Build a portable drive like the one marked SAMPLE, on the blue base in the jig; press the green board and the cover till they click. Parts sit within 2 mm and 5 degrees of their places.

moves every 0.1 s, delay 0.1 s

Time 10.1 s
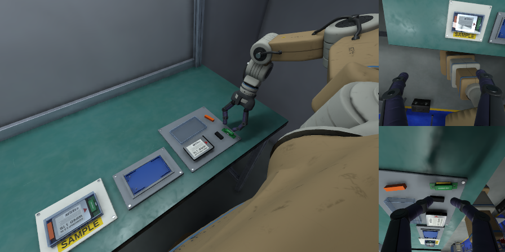C548 R541632369481597483566500425025t500478645i500520645e586539344 L415577241500600500571500570126t500575646i500426647e391494192

R498496496516495482500t500511497i500485495
R499499497512496488500t500493502i500509503
R500501498506498494500t500493502
hold
L500499498
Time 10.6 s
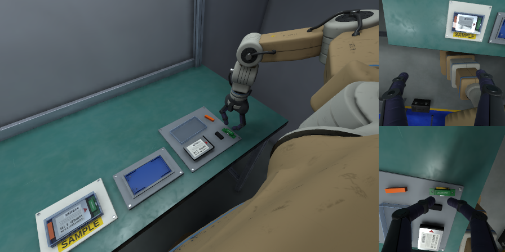C548 R542632369500600500570500429028t500477646i500522646e583538345 L415577241500600500571500570126t500575646i500426647e392494193

hold
hold
R500502498
R501507498
R501511499
R502512498
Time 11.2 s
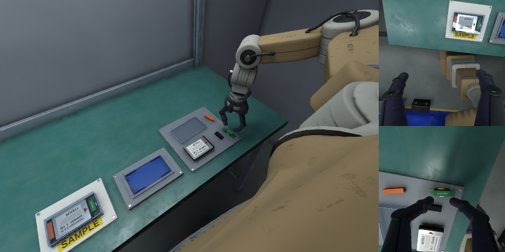C548 R542635369500600500570500429030t500477646i500523646e582539346 L415577241500600500571500570126t500575646i500426647e392494192

R501509498
R500506499
R500502499
R500500499
hold
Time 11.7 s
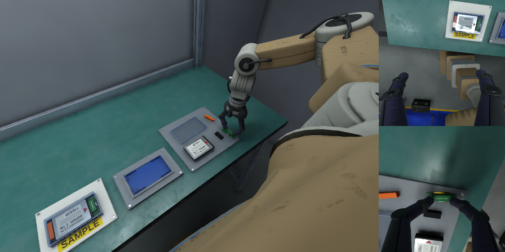C548 R542639369500600500570500429030t500477646i500523646e582540346 L415577241500600500571500570126t500575646i500426647e392494192

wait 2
Rt500504500i500496500
hold
Rt500504500
Rt500505500i500496500
Ri500501500
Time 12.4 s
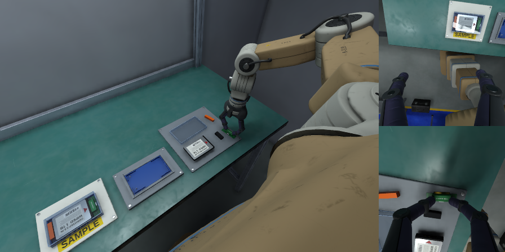C548 R542639369500600500570500429023t500481646i500520646e582540346 L415577241500600500571500570126t500575646i500426647e392494193

Rt500501500i500499500
Rt500503498i500494498
R500499498t500506497i500489496
Rt500508497i500486496
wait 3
R497492497
R493484494500501500500
R483479488
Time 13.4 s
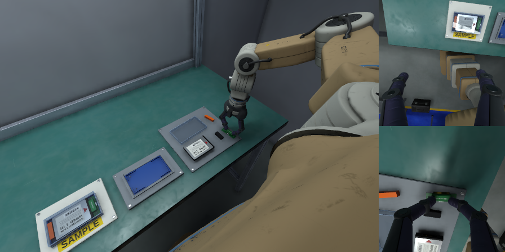C548 R541636368500600500570500428023t500481646i500520647e582539346 L415577241500600500571500570126t500575646i500426647e392494192

R471478481500501500500
R460480474500501500500
R454484470499502500500
R451488467499502500500
R449490467499502500500
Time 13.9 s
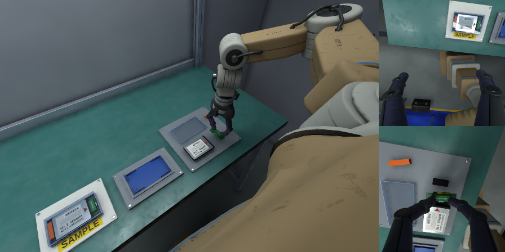C548 R522628356500600500568500427023t500481646i500520647e567536352 L415577241500600500571500570126t500575646i500426647e392494193

R449492467500503500500e445493509
R451494467500503500500e442487504
R451496467499503500500e441489499
R450497467499503500500e441495495
R449498467500503500500e441500490
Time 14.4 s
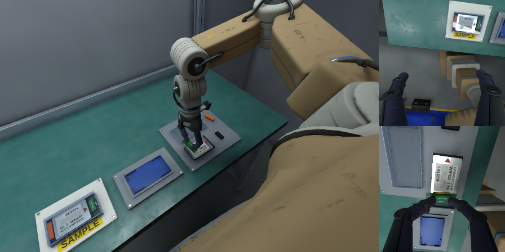C548 R495625339501600500564499423023t500481646i500520647e537531353 L415577241500600500571500570126t500575646i500426647e392494192

R450499467500503501500e444502485
R451501467
R451502467500502501500e448501476
R456504470e453498473
R462505475500501501500e461502473
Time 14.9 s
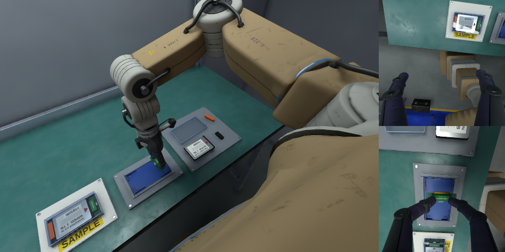C548 R466627321501600500560499420023t500481646i500520647e508532341 L415577241500600500571500570126t500575646i500426647e392494193

R473505483500501501500
R483505488500501501500
R493503494
hold
hold
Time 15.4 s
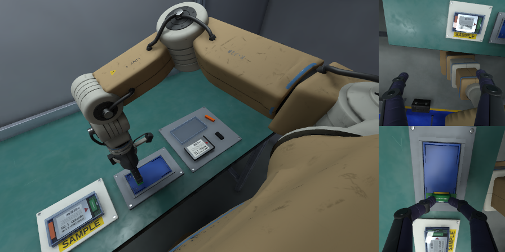C548 R457629315501600500559499420023t500481646i500520647e499534335 L415578241500600500571500570126t500575646i500426647e392494193

hold
hold
hold
R502499501
R503499502
hold
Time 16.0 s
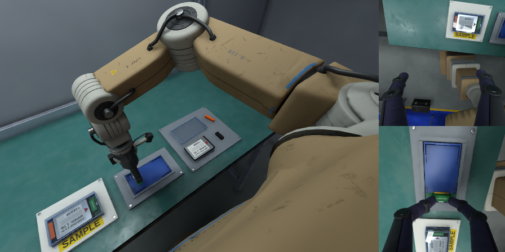C548 R457629316500600500559500420023t500481646i500520647e500534336 L415578241500600500571500570126t500575646i500426647e392494193

hold
hold
R496503496
R490508492
R488510490
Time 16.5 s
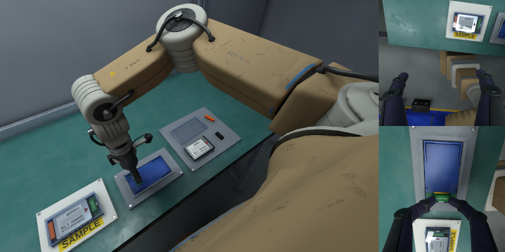C548 R455631314501600500560499420023t500481646i500520647e498536334 L415578241500600500571500570126t500575646i500426647e392494193

R490509491
R495507495
R500507498500500501500
R501505500
R501504500
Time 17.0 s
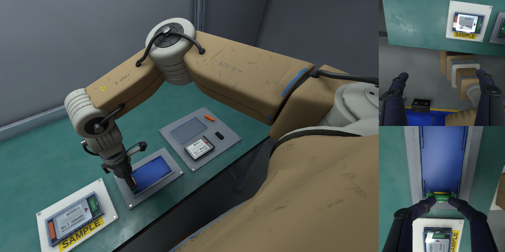C548 R452636312500600499559499420023t500481646i500520647e495540331 L415578241500600500571500570126t500575646i500426647e392494193

R501503500
R502503500
hold
hold
R501501500
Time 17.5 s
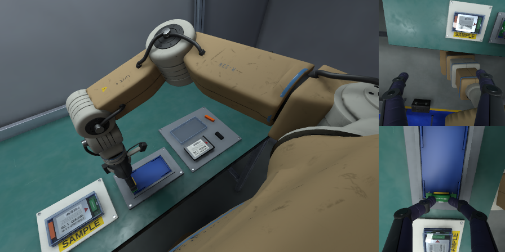C548 R452636312500600499559499420023t500481646i500520647e495540331 L415578241500600500571500570126t500575646i500426647e392494193

R502498500
R502496499
R502493499
R501491500
R502491500
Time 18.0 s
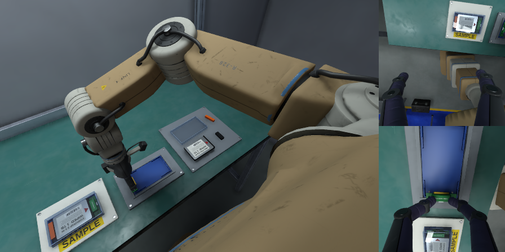C548 R452634312500600500559500420023t500481646i500520647e495538331 L415578241500600500571500571126t500575646i500426647e392494193

R506490503
R510488506
R513490508
R513493509
R509496506
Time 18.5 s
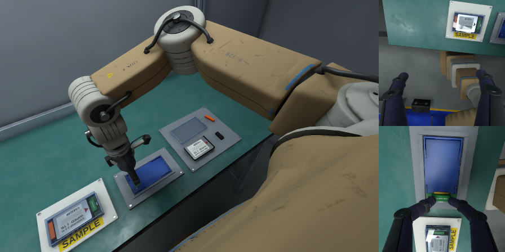C548 R457629316500600500559500420023t500481646i500520647e500535335 L415578241500600500571500570126t500575646i500426647e392494193

hold
hold
hold
hold
R497503496
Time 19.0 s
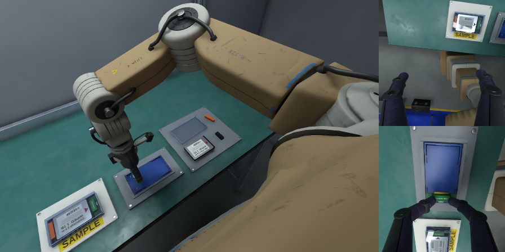C548 R457629316500600500559500420023t500481646i500520647e500535336 L415578241500600500571500570126t500575646i500426647e392494193

R492508492
R489509490
R490509492
R495508495
R500507498
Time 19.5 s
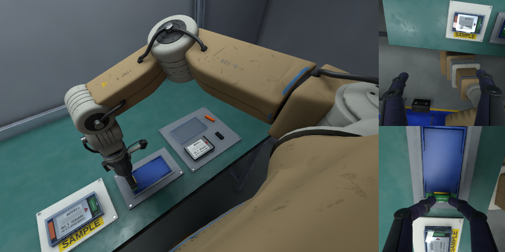C548 R452635312501600499559499420023t500481646i500520647e495539331 L415578241500600500571500570126t500575646i500426647e392494193

R501505500
R501504500
R502503500
hold
R501504500
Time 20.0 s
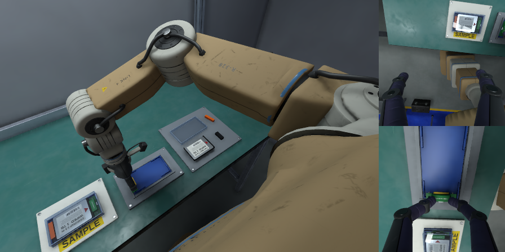C548 R452636312500600499560500420023t500481646i500520647e495540331 L415578241500600500571500570126t500575646i500426647e392494193

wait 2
R502501499
R502499499
R502496500
R502493500
R502491499
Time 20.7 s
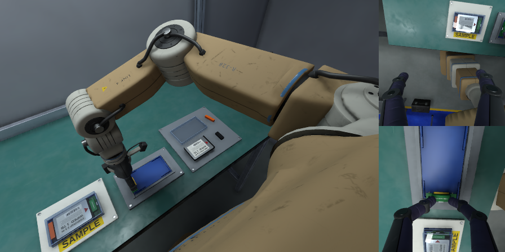C548 R452635312500600500559500420023t500481646i500520647e495539331 L415578241500600500571500571126t500575646i500426647e392494193

R502491500
R505490503
R509488506
R513490508500501500500
R514493509e510491509
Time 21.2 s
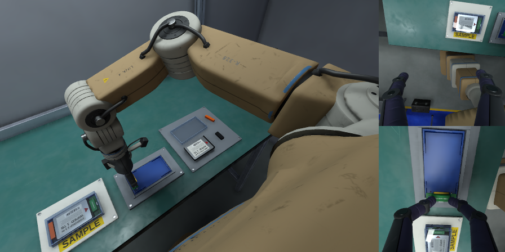C548 R455630314500600500559500419023t500481646i500520647e499536334 L415578241500600500571500570126t500575646i500426647e392494193

R510496506500500500500e506493505
Re502500502
hold
hold
R495503495
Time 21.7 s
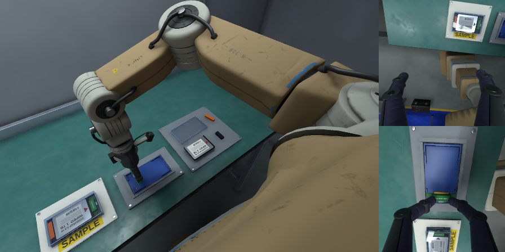C548 R457629316500600500559500419023t500481646i500520647e500534336 L415577241500600500571500570126t500575646i500426647e392494193

R490507491
R488509490
R490509491
R494508495
R499507498
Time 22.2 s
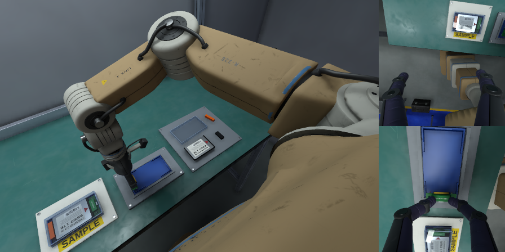C548 R452634312500600500559500419023t500481646i500520647e495538331 L415577241500600500571500570126t500575646i500426647e393494193

R502505500
R502503500
R501503500
R501503500
hold
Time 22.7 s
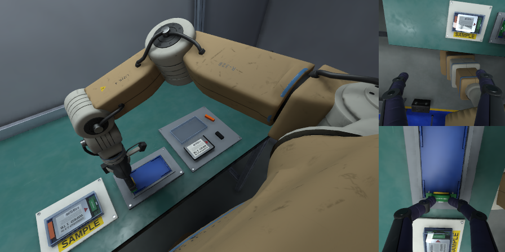C548 R451636312500600500559500419023t500481646i500520646e494539331 L415577241500600500571500570126t500575646i500426647e392494193

hold
R502501500
R502498500
R501496500
R501493499
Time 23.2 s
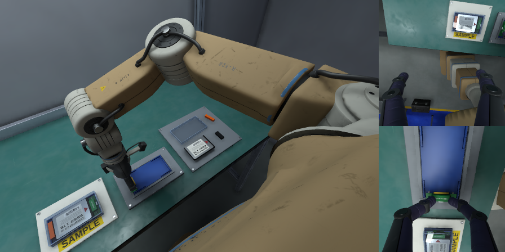C548 R451635312500600500559500419023t500481646i500520647e495539331 L415577241500600500571500570126t500575646i500426647e393494193

R502491499
R503491500
R506490503
R510488506
R513490509
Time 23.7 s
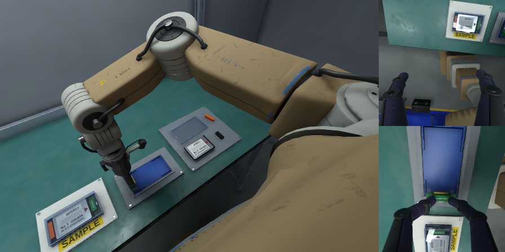C548 R453630313500600500559500419023t500481646i500520647e497536333 L415577241500600500571500570126t500575646i500426647e393494193

R514493509
R510496506
hold
hold
hold
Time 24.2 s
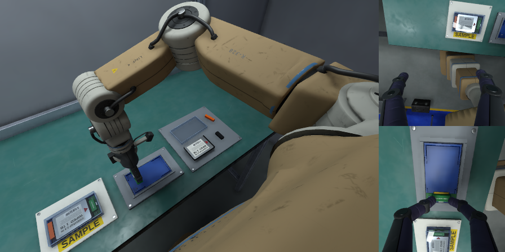C548 R457629316500600500559500419023t500481646i500520647e500534336 L415577241500600500571500570126t500575646i500426647e392494192

R496503495
R491508492
R490510491
R491509491501499500500
R495507495
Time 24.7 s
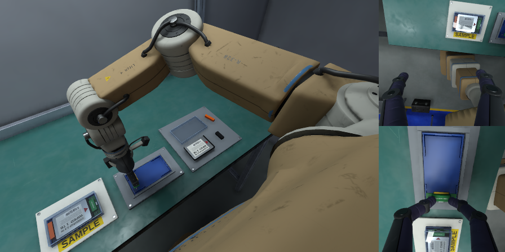C548 R453633313500600500559500419023t500481646i500520647e495538331 L415577241500600500571500570126t500575646i500426647e393494193

R499507498500500500500
R501506500
R502504500
R502503500
hold
